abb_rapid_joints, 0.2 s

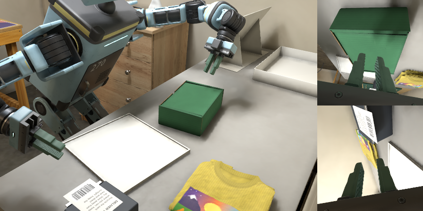R joints 150 127 -103 115 107 -44 -111, 398 -597 134, 91 14 -38, -40 8 -91, 24. L joints 133 25 -93 74 130 -77 -61, 570 45 145, -18 -54 -82, 95 -31 -1, 19. Torso joints 342. Base. Camera 859 -1009 591, -37 79 -49, 90 44 3
T_ROB_R: MoveAbsJ [150.0,126.7,-102.9,114.5,106.5,-43.6,-111.0], vmax, fine, tool0;
T_ROB_R: g_MoveTo 23.8;
T_ROB_L: MoveAbsJ [133.2,25.3,-93.2,73.6,130.2,-77.4,-61.5], vmax, fine, tool0;
T_ROB_L: g_MoveTo 18.8;
Set_torso [341.6];
Set_base [0.0,0.0,0.0];

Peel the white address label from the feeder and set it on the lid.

T_ROB_R: MoveAbsJ [150.1,122.6,-107.1,104.9,115.8,-39.7,-123.0], vmax, fine, tool0;
T_ROB_L: MoveAbsJ [133.2,25.2,-93.2,73.4,130.2,-77.5,-61.6], vmax, fine, tool0;
